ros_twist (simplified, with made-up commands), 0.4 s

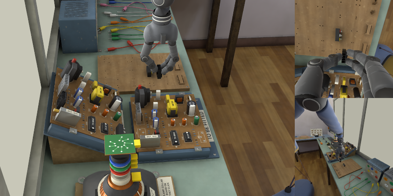R 737 -126 844, 0 0 -100, -96 -30 0, 8, tips 0 -15 176, 15 16 178, -15 14 178. Base. Camera 623 946 1591, 11 -76 -64, -99 -16 3

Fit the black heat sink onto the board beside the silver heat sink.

twist: {linear: {x: 0.011, y: 0.181, z: 0.114}, angular: {x: 0.00, y: 0.00, z: 0.00}}
gripper: {position: 0.000}
thumb: {thumb_x: 0.000, thumb_y: 0.000, thumb_z: 0.000}
index: {index_x: 0.000, index_y: 0.000, index_z: 0.000}
middle: {middle_x: 0.000, middle_y: 0.000, middle_z: 0.000}
cmd_vel: {linear: {x: 0.000, y: 0.000}, angular: {z: 0.002}}
